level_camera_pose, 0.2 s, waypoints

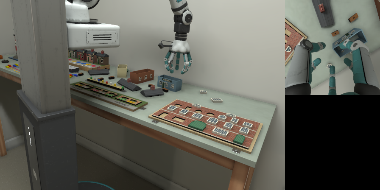R 195 269 1128, 0 100 -1, 69 1 73, 72, tips 0 -44 146, 42 -14 147, 26 36 147, -26 35 147, -42 -14 147. Base. Camera 1244, 2 35 94, 100 -6 0
R549567532500600499569501573072t500500500i500500500m500500500r500500500l500500500 B500500500

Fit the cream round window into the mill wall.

R545573543500600500567500574072t500501500i499500500m500499500r500501500l501500500
